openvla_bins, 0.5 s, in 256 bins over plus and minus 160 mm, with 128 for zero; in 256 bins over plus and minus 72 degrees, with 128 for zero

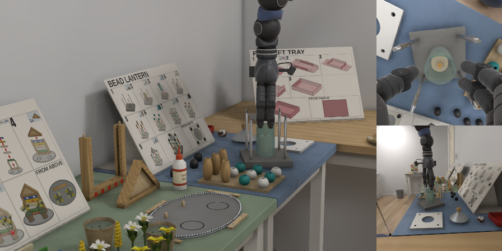R 229 -23 1856, 1 97 22, -13 22 -97, 64, tips 0 -44 176, 15 43 178, -15 42 178. Base. Camera 538, -2 -97 -23

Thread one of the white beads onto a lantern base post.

127 116 121 128 128 128 91 128 135 128 128 122 128 128 122 128 128 128 128
